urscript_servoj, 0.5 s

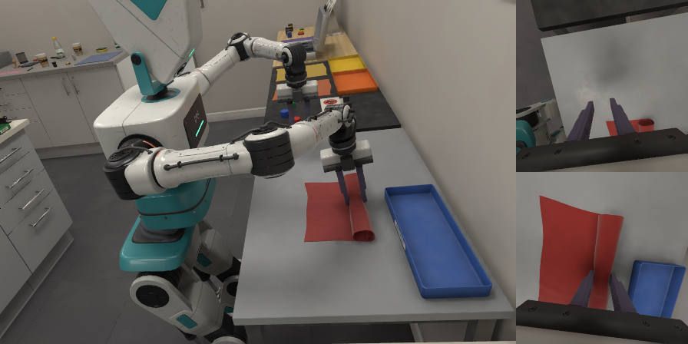R joints 98 10 -105 74 92 -75 -24, 554 -29 36, 16 -1 -99, 99 -3 16, 36. L joints 114 55 -104 111 -75 90 -37, 419 247 132, 0 0 -100, 100 -3 0, 38. Torso joints 334. Base. Camera 423 -885 672, -13 85 -51, 99 6 -15
servoj([1.7075, 0.1781, -1.8366, 1.2989, 1.6143, -1.3154, -0.4179]) # right
rq_move(183) # right
servoj([1.9937, 0.9516, -1.8218, 1.9416, -1.3101, 1.5732, -0.6413]) # left
rq_move(178) # left
set_torso([0.334])
set_base([0.000, 0.000, 0.0000])

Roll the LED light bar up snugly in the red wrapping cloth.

servoj([1.7882, 0.1766, -2.1128, 1.8678, 0.7748, -1.2719, 0.4547]) # right
rq_move(209) # right
set_base([0.000, 0.000, 0.0001])
